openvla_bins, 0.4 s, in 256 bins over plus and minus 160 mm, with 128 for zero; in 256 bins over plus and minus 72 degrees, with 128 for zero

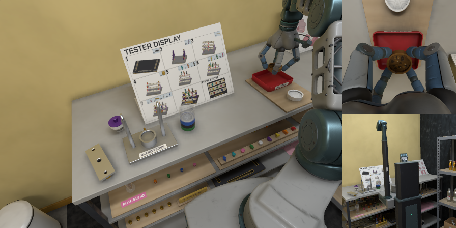R 447 -204 808, 11 71 69, -91 -21 35, 50, tips 0 -34 157, 35 0 157, 0 36 157, -34 0 156. Base. Camera 553, -11 -71 -69

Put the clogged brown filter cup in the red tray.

132 151 153 128 128 128 57 128 128 129 128 128 128 128 128 128 128 128 128 128 128 128
